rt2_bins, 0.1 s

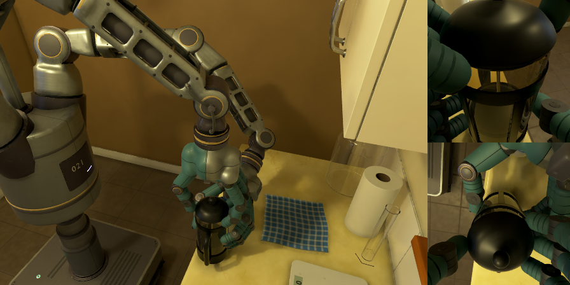R 735 -112 212, 0 -1 -100, 98 17 0, 91, tips 0 -58 232, 37 50 234, 0 61 234, -37 47 234. L 739 -98 93, -22 -86 -45, -97 25 0, 88, tips 0 58 232, 37 -56 235, 0 -58 234, -37 -57 235. Camera 915 -652 855, -25 77 -59, 95 31 1

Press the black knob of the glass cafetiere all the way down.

0 128 128 128 128 128 128 158 128 128 128 128 128 128 128 128 128 128 128 128 128 128 128 128 128 128 162 128 128 128 128 128 128 128 128 128 128 128 128
